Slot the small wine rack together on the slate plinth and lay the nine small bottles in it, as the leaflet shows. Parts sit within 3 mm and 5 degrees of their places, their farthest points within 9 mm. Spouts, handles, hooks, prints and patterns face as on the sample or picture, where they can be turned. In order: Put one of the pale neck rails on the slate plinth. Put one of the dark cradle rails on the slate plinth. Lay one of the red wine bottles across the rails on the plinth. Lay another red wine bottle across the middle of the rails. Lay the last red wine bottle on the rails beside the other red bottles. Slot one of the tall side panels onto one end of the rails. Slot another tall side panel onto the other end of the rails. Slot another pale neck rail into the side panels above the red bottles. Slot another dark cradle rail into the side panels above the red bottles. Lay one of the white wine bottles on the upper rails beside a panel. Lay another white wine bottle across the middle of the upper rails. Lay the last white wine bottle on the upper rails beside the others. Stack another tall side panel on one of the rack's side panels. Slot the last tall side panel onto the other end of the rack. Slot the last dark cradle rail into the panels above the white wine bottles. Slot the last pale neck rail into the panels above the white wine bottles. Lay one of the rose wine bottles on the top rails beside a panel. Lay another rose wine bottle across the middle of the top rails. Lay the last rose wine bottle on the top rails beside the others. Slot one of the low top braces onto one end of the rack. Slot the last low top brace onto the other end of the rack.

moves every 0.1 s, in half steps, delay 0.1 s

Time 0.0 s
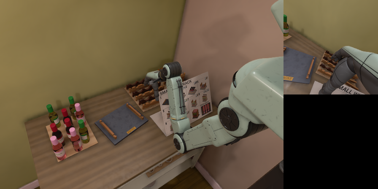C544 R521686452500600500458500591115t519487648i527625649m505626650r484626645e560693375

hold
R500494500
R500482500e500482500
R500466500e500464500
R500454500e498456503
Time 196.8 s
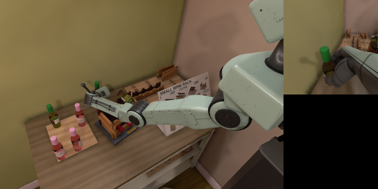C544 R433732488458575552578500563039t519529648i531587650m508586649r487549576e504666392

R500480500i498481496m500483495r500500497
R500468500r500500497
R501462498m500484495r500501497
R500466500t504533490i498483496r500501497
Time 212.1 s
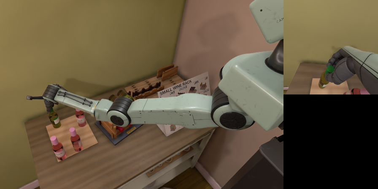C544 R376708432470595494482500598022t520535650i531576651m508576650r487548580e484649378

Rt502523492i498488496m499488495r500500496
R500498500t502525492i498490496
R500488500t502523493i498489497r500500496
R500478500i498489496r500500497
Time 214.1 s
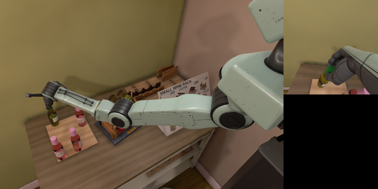C544 R377703432470595494480500598019t520536649i532574650m508575650r486552568e486651378

R540496481500484500500
R549498478500480500500
R555496477500478500500
R561496471498476499500
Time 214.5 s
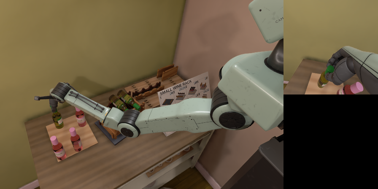C544 R386703427471595491468499595019t520536649i532574650m508575650r486552568e495665376

R567496466498472499500
R572496465500470500500
R581498463499468502500t503525492i497487496
R586498459497464501500
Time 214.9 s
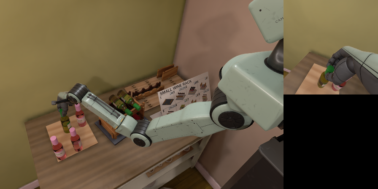C544 R402703420473595485449499586019t520536649i532574650m508575650r486552568e509679374

R589496459498462499500
R588496456498462499500
R588498456498462499500
R588498456498462499500t503524492i498488496m499488495
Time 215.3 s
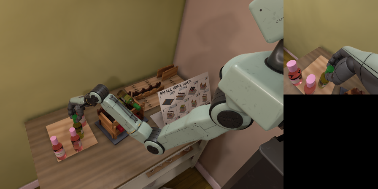C544 R422703410478595478427499568019t520536649i531574650m508574650r486552568e525691371

R587498458498462499500
R587498458497462498500m499489495
R587498458497462498500
R587498458498462499500
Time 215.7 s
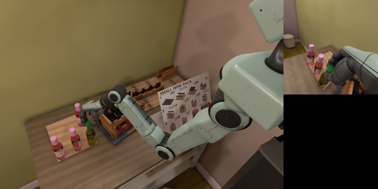C544 R441703400485595473411499545019t520536649i531574650m508574650r486552568e538697368

R581498459498466499500
R574500463499468497500t502525492i498487496m500488495
R555506472499476497500
R533514484497484498500
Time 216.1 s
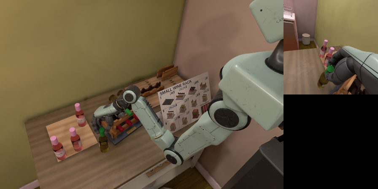C544 R459703391492595471402499522019t520536649i531574650m508574650r486552568e548701364

R514522493
R504526498
R500520500t502524493
R500516500t502519494i498490497m499491496
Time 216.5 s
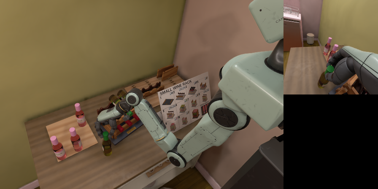C544 R462709390495595470401500517019t520536649i531573650m508574650r486552568e553702362

Rt501507498i499496499m500496499
Rt500500499i500501500m500501500
Rt500499500
Ri500501500m500501500
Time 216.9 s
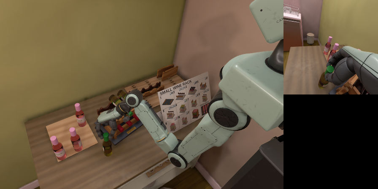C544 R462710390495595470401500517022t520534649i532575651m508575650r486552568e553702361

Ri500501500m500501500
Rt500499500i500503500m500503500
Rt500495499i500508499m500508499r500499503
Rt500491499i499509499m500509499r501497507
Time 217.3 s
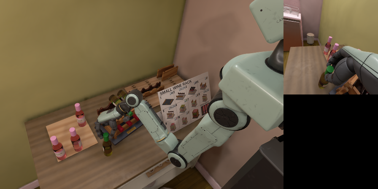C544 R462710390495595469401500517026t520532649i532577651m508578650r486552568e553702361

Rt500494500m500506500r501497508
Rt500498500r500498507
Rt500501500r500500505
Rt500502500
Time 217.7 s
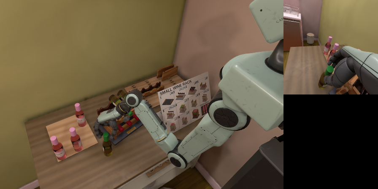C544 R462710390495595469401500517040t520526648i531585650m508585650r486548577e553702362

Rr500500502
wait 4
R500502500
hold
hold
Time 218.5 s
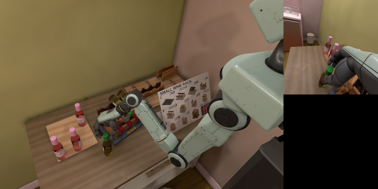C544 R462710390495595469401500517038t520528648i531585650m508585650r486548579e553702361

hold
R502486501500502500500t500496500i500503500m500504500
R502472501500506500500t500493500i500507500m500507500
R499468502500516500500t500490500i500510500m500510500
R500470500500526500500
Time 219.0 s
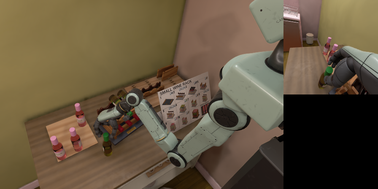C544 R462707390494595470402500519045t520524649i531588650m508588650r486548579e553702362

R501472498500532500500
R502472497498536499500
R503476495498536499500
R505480493500536500500
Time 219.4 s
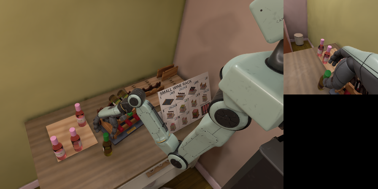C544 R462701390487595471409500542059t520517648i531595650m508596650r486548579e553702360

R508484491500536500500
R512488489497536501500
R516490487497536501500
R517492485499534502500
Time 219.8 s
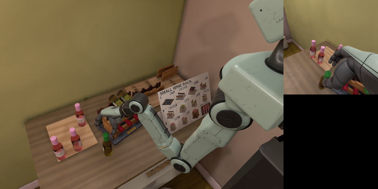C544 R463697388479595475425501566059t520517648i531595650m508596650r486548579e556703356

R517496485499534504500
R517498485499536504500
R518500484499536504500
R520502482498534506500
